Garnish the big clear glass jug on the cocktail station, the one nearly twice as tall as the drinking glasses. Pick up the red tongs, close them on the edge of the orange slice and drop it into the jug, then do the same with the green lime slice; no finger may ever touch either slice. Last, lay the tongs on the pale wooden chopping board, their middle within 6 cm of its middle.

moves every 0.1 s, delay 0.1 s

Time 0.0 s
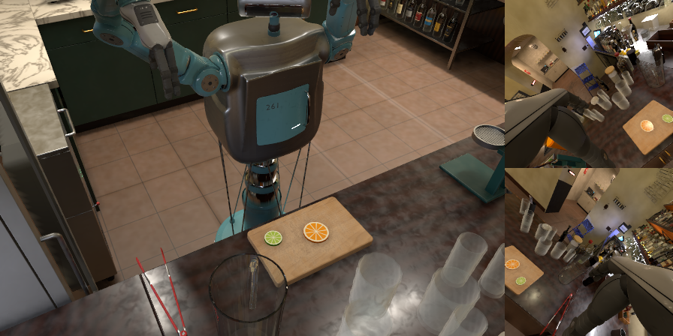C542 R457599431500600500547500412096t515488623i521606624m504606625e418599496 L553587472500600500452500588096t515512623i521394624m504394625e565589541

hold
R500497500 L500497501e500498500
R499490501e499492500 L499490501e499492500
R499482502e498484500 L499482501e496485499
R499476502e500478500 L499475501e487484497
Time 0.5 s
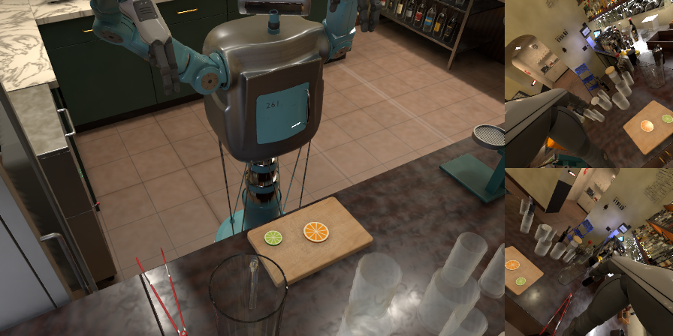C542 R457596431500600500547500412096t515488623i521606624m504606625e418598496 L553584472500600500452500588096t515512623i521394624m504394625e564587541

R500472501e503475500 L499472501e471489494
R500473499e504474500 L500473499e475487496
R500476498e502476500 L500475498e491481500
R501479499e500478500 L501478498e500478502
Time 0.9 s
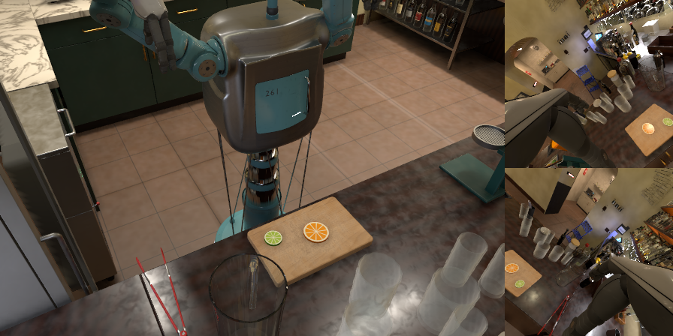C542 R456585431500600500547500412096t515488623i521606624m504606625e419587496 L553573473500600499453501588096t515512623i521394624m504394625e556581539

R502483499e496481501 L501483499e503478501
R501491499e496489500 L500491498e503486500
Le502496499
R500501499
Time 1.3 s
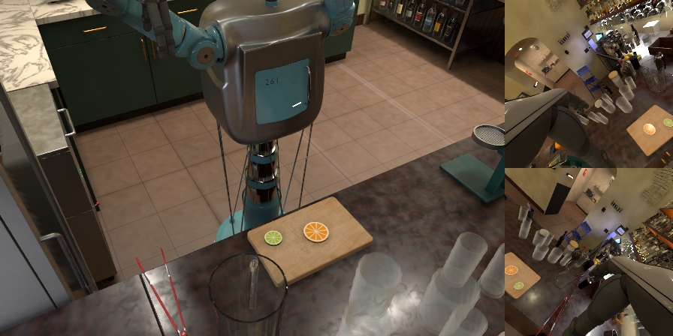C542 R457579431500600500547500412096t515488623i521606624m504606625e418579496 L553567472500600500452500588096t515512623i521394624m504394625e556572540

L501500500
hold
hold
hold
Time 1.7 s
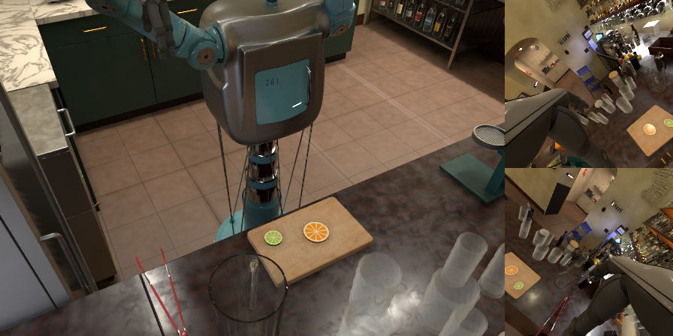C542 R457579431500600500547500412096t515488623i521606624m504606625e418580496 L553567472500600500452500588096t515512623i521394624m504394625e556573540

Ri501500500
Ri502500500m501500500
Ri502500500m502500500
Rm502500500
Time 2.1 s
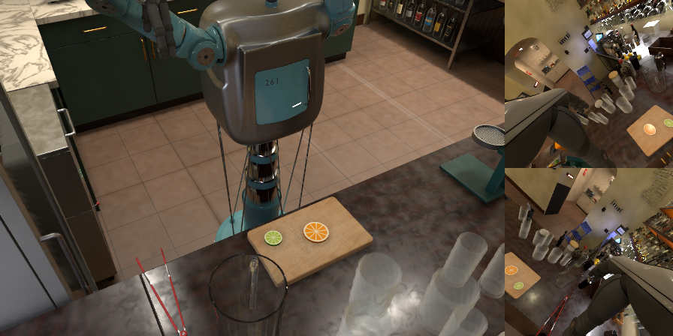C542 R457579431500600500547500412096t515488623i523605624m505606625e418580496 L553567472500600500452500588096t515512623i521394624m504394625e556573540

hold
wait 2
R498511499500502500500t500501500i500497501m500499500
R496524498500505500500t500506501i500490501m500493500
R494537497500507500500t500511501i500486501m500488500
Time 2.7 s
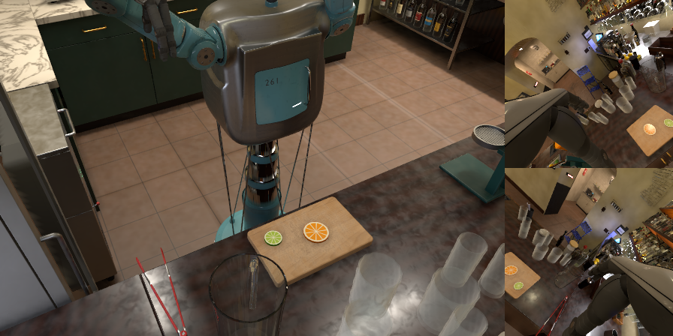C542 R457580431500600500546500411096t515488623i523605625m506606625e416581496 L553567472500600500452500588096t515512623i521394624m504394625e556573540

R494547496500509500500t500508501i501493500m500488500
R493553496500510500500t500506500i501497500m500495500
R493554496500510500500t500501500i500501500m501500500
R493555496500511500500t500510501i500495500m500496500
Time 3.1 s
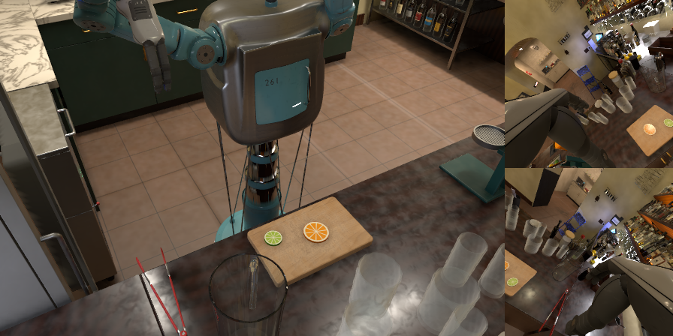C542 R454599429500600500535500406080t515499624i524593626m506594625e406592496 L553567472500600500452500588096t515512623i521394624m504394625e556573540

R493555496500511500500t500503500i500499500m500498500
R493555496500510500500t500509500i500497500m500496500
R493555496501510500500t500498500i500501500m500499500
R493556495501511500500t500497500
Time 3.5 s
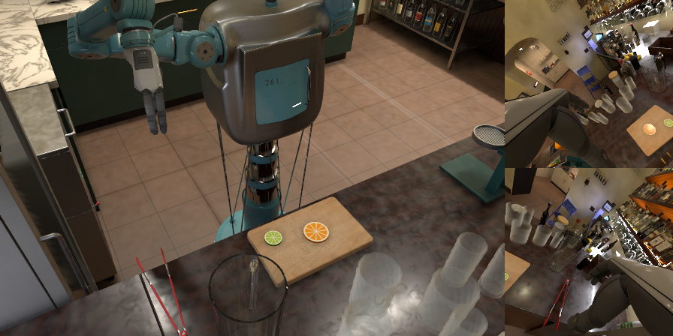C542 R451623428500600499520499402071t515505625i524590626m506591625e398611493 L553567472500600500452500588096t515512623i521394624m504394625e556573540

R494555494500511500500m500501500e512583473
R495555492500513500500e512568486
R493556491501515501500e504543503
R493555489501516501500e501528508
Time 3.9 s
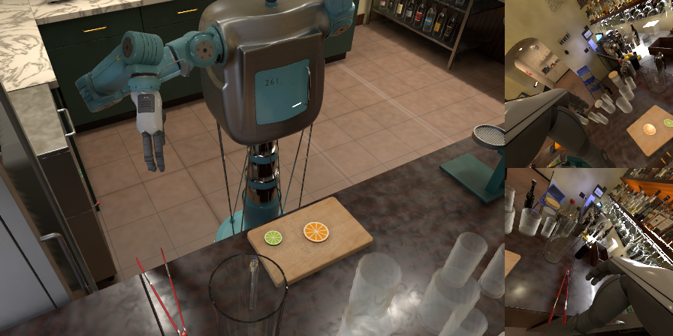C542 R449646425501600500503500400074t515503625i524591626m506591625e401642484 L553567472500600500452500588096t515512623i521394624m504394625e555573539

R494553486500516501500e501522507
R496552482500518501500
R498549480500519501500
R498544478500519500500
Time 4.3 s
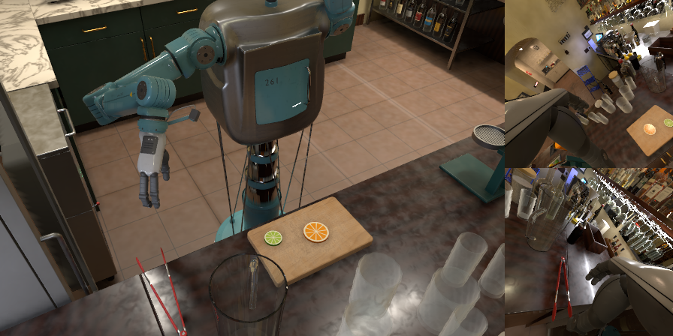C542 R447669419500600500479500402074t515502625i524591626m506591625e402652487 L553567472500600500452500588096t515512623i521394624m504394625e555573539

R499539477499519500500
R500536476499520500500
R501534475500520500500
R501532475500519500500
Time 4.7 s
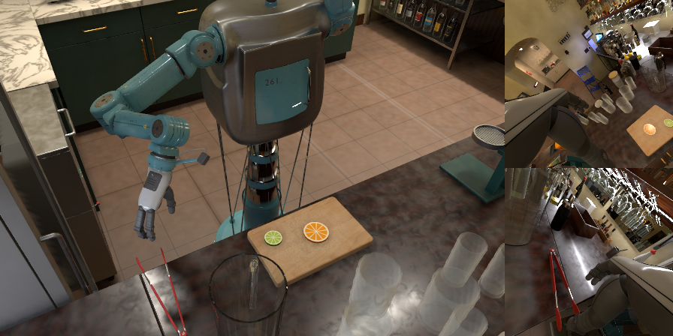C542 R446686409500600500452500412074t515502625i524591626m506591625e408657482 L553567472500600500452500588096t515512623i521394624m504394625e555573540

R501532475499519500500
R501532475499519500500
R501532475500519500500
R501530476500519500500
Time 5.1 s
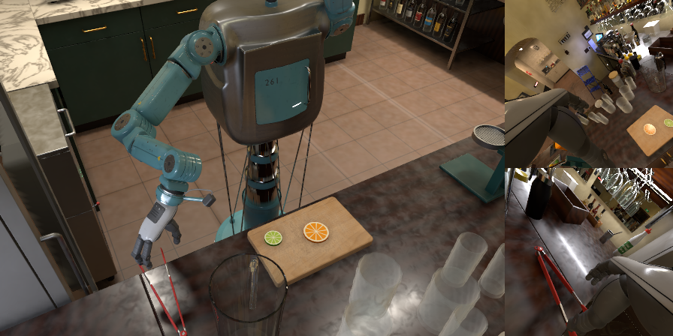C542 R447700399500600500429500429074t515502625i524591626m506591625e422667475 L553567472500600500452500588096t515512623i521394624m504394625e555573539

R501528478500517500500
R501522483499513500500
R500515489499509500500
R499508494500505500500
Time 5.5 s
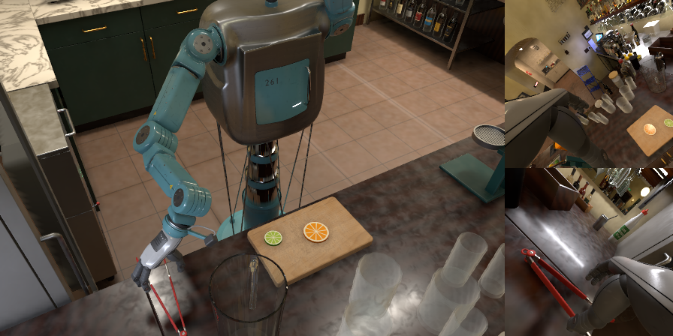C542 R447712390500600500414500449074t515502625i524591626m506591625e436671468 L553567472500600500452500588096t515512623i521394624m504394625e555573539

hold
hold
hold
R501506501t500503500i500496500m500495500
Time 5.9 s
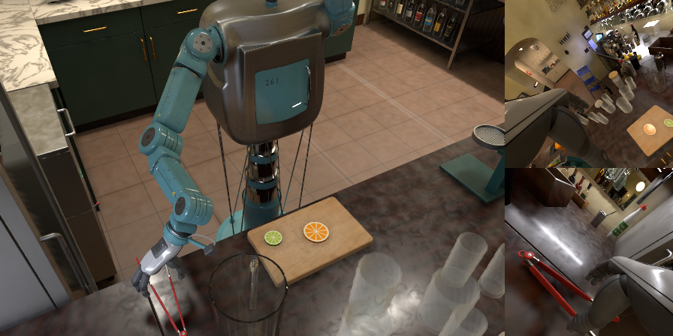C542 R447714388500600500412500452074t515502625i524591626m506591625e439670467 L553567472500600500452500588096t515512623i521394624m504394625e555573539

R501512502
R501517502500501500500t500503500i500496500m500495500
R500517501t500503500i500496500m500495500
R500516500t500503500i500496500m500495500
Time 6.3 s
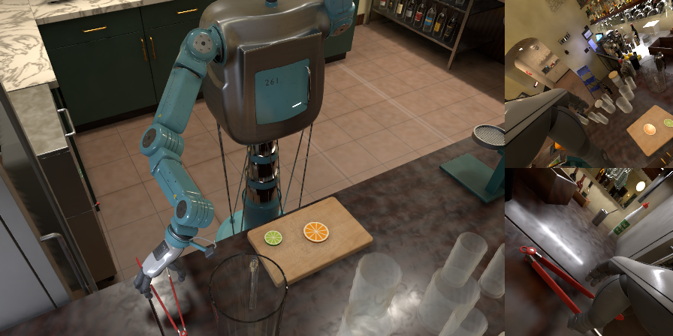C542 R447718389500600500412500453067t515505625i524587626m506587625e440672468 L553567472500600500452500588096t515512623i521394624m504394625e555573539

R500512500t500503500i500496500m500495500
R500507500t500503500i500496500m500495500
Rt500503500i500495500m500495500
Rt500503500i500495500m500500499
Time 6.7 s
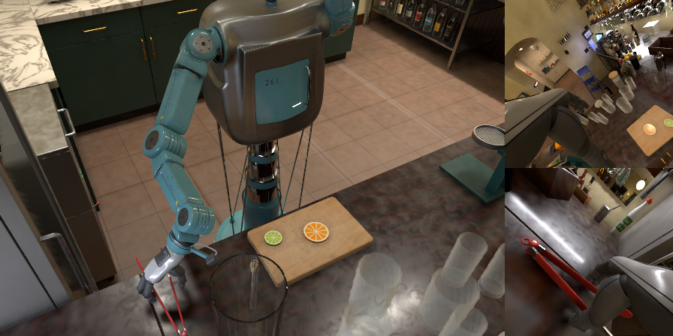C542 R447723389500600500412500453058t515508625i524582626m506581625e441674468 L553567472500600500452500588096t515512623i521394624m504394625e555573539

Rt500504500i500495500m500501500
Rt500504500i500495500
Rt500504500i500494500
Rt500504500i500499500
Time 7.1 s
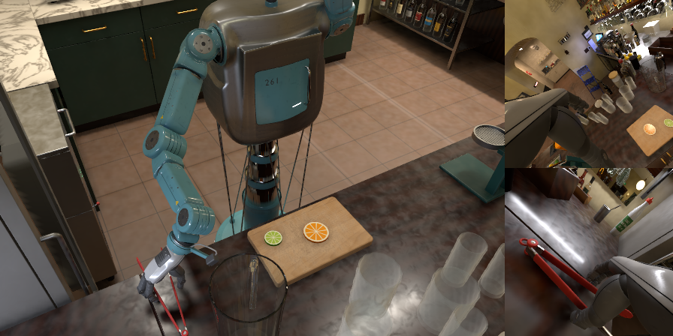C542 R447723389500600500412500453051t515512625i524577626m506581625e441674469 L553567472500600500452500588096t515512623i521394624m504394625e555573540

Rt500504500i500501500
Rt500505500
Rt500505500
R500500500t500502500i500497500m500499500
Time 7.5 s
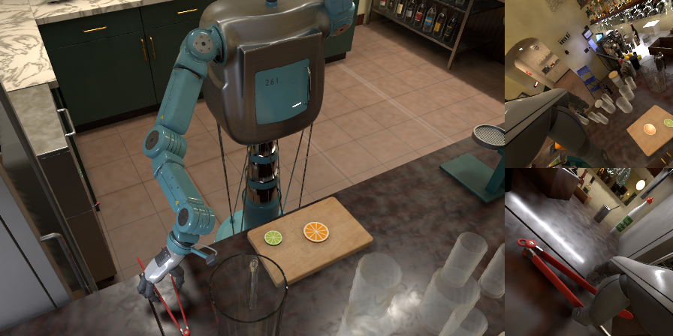C542 R447723389500600500412500453046t515517625i524576626m506581625e441674469 L553567472500600500452500588096t515512623i521394624m504394625e555573540

Rt500506499i500494499m500496499
Rt500511498i499492499m500494499
Rt501514497i499492499m500493499
Rm500496499
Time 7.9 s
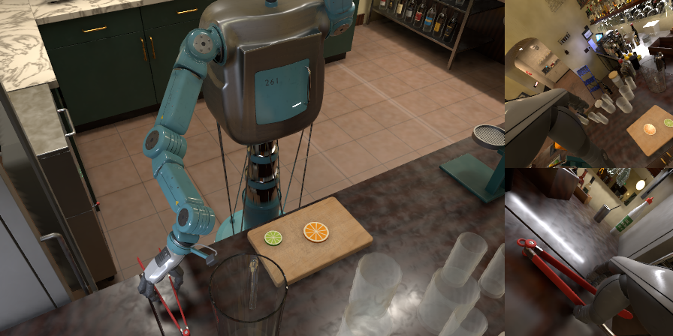C542 R447723389500600500412500453037t515522624i524573625m506576625e441674469 L553567472500600500452500588096t515512623i521394624m504394625e555573540

Rt501511498i499490498m500494499
Ri499490498m500494499
Rt501508498i499490498
Rt501508498i499492498m500496499
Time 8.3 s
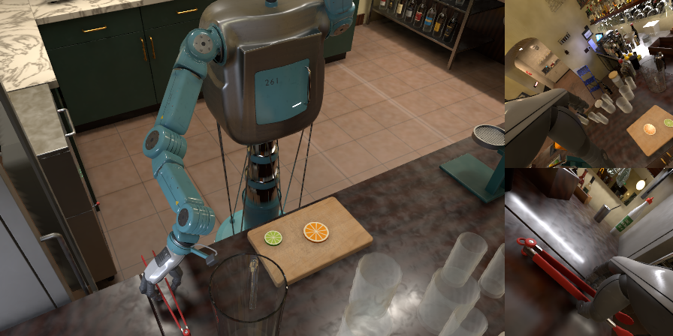C542 R447723389500600500412500453023t515530623i523566625m506570624e441674469 L553567472500600500452500588096t515512623i521394624m504394625e555573540

Rt501508499i500493499m500497500
Rt501508499i500493499m500497500
Ri499493499m500497500
R500498500t501509498i499492498m500496499
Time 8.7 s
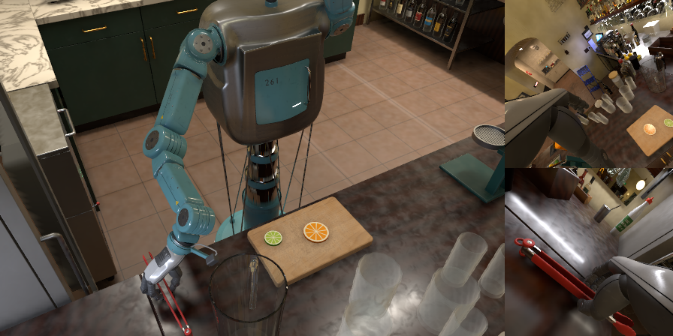C542 R447723389500600500412500453017t515533623i524563625m506566624e441674469 L553567472500600500452500588096t515512623i521394624m504394625e555573540

R500489500i499492498m500496499
R501478502500499500500t502506499m500497500
R506470510500496500500t501503499i499495499
R513469521500493499500t502504499e478498508
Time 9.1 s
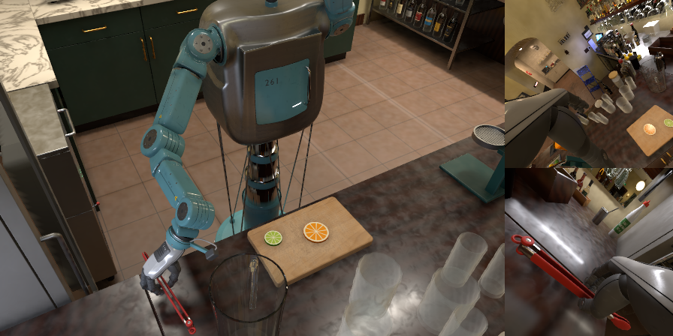C542 R448717389500600500412500452012t515535623i524560624m506563623e440673468 L553567472500600500452500588096t515512623i521394624m504394625e555573539

R520479533499490499500t502507498i499495499m500498499e473503515
R525491542499487499500t502509497i499494498m500497499
R529497545500485498500t502509497i499493498
R531498544500485498500t502509498i499492498m499496499
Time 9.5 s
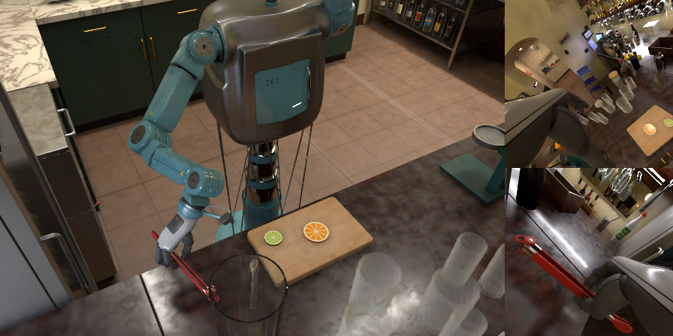C542 R457710404502600498421500438010t515536623i523560625m507562623e430674474 L553567472500600500452500588096t515512623i521394624m504394625e555573539

R536498540500484498500t501508498
R541498536500484498500t501508498
R546498529500483498500t501509497i499493498m500497499e508508501
R549498521500483498500e515507496
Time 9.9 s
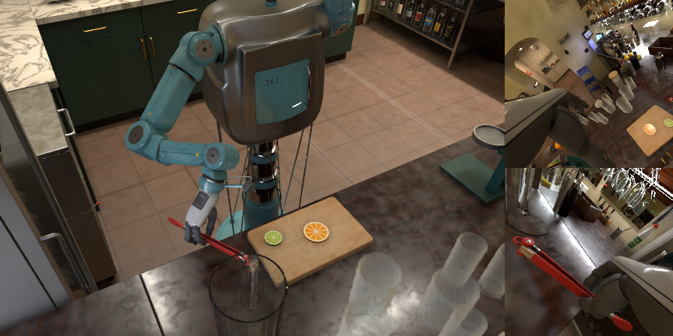C542 R472709420505600498438501422008t515537623i523558625m506561623e426678480 L553567472500600500452500588096t515512623i521394624m504394625e555573539

R552498514500483497500t502509497m500496499e522508493
R553498510500484497500i499493498e527508491
R553497507499484498500
R553497506499484498500
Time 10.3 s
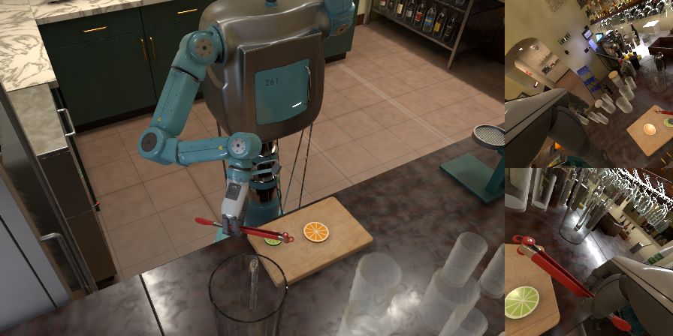C542 R494708426508600499458502409007t515536623i524557625m506560623e435681477 L553567472500600500452500588096t515512623i521394624m504394625e555573539

R554498506499484498500
R553498507499484498500
R553497506499484498500
R553497506499484497500
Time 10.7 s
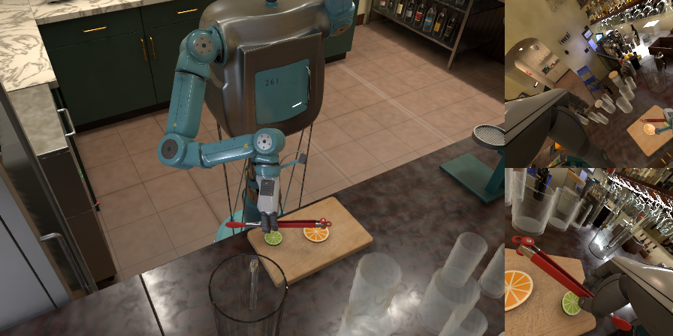C542 R517707429510599500481502402007t515536623i524557625m506560624e449683474 L553567472500600500452500588096t515512623i521394624m504394625e555573539

R553497506499484497500e530497493
R553497507499484498500
R553497506499484498500
R553497506499483497500t502510497i499493497m500496498
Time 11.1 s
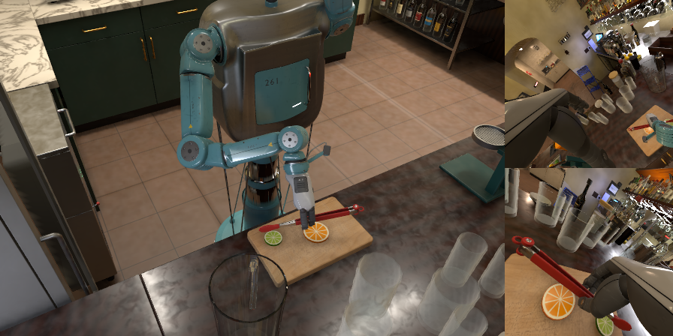C542 R540706432513599501504501400007t515536623i524557625m506560624e463682472 L553567472500600500452500588096t515512623i521394624m504394625e555573539

R553497506499484497500
R552497506499484498500
R550497506499485498500
R545498505499486498500e528488500
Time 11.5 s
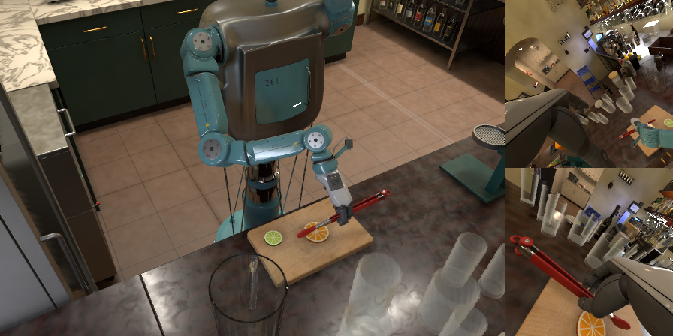C542 R562705435515599503528499404007t515536623i524557625m506560623e477680471 L553567472500600500452500588096t515512623i521394624m504394625e555573539

R536498504499489498500e521490500
R525498503500493498500e515493500
R512499501500496498500
R503500500500499499500
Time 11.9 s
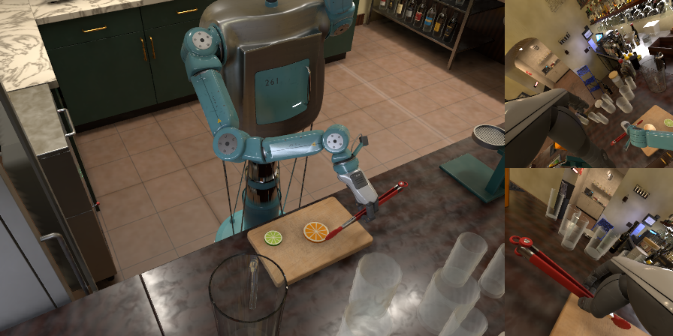C542 R576704437517598505541498409007t515536623i524557625m506559623e487675472 L553567472500600500452500588096t515512623i521394624m504394625e555573539

hold
hold
R499505500499502502500
R498512501498505504500
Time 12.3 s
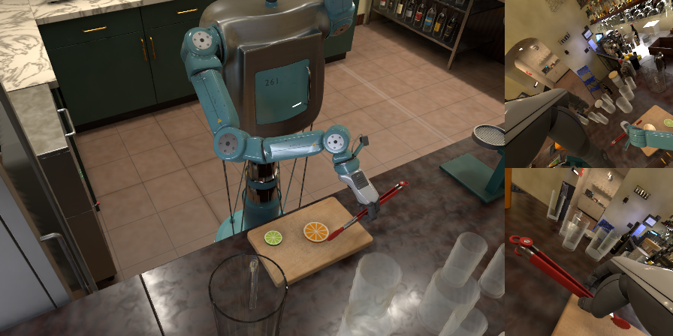C542 R576704436517598505541497409007t515536623i524557625m506559623e488675472 L553567472500600500452500588096t515512623i521394624m504394625e555573539

R498517501497505504500
R497518502498504504500m500495498
R494513509
R491507518
